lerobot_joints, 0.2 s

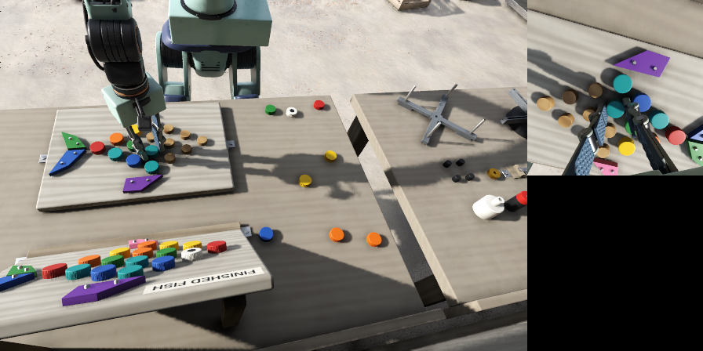R joints 45 35 25 123 -30 28 -30, 396 -155 46, -1 1 -100, 55 -83 -1, 31. Torso joints 350. Base. Camera 868 -23 639, -53 18 -83, 14 98 13
{"j1.pos": 44.7, "j2.pos": 35.4, "j3.pos": 24.9, "j4.pos": 122.6, "j5.pos": -29.9, "j6.pos": 28.4, "j7.pos": -30.5, "grip.pos": 22, "t1.pos": 349.7, "forward.pos": 0.0, "left.pos": 0.0, "turn_left.pos": 0.0}

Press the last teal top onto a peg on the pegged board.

{"j1.pos": 43.8, "j2.pos": 36.7, "j3.pos": 23.8, "j4.pos": 122.4, "j5.pos": -30.8, "j6.pos": 27.2, "j7.pos": -29.8, "grip.pos": 0, "t1.pos": 349.1, "forward.pos": -0.1, "left.pos": 0.1, "turn_left.pos": 0.0}
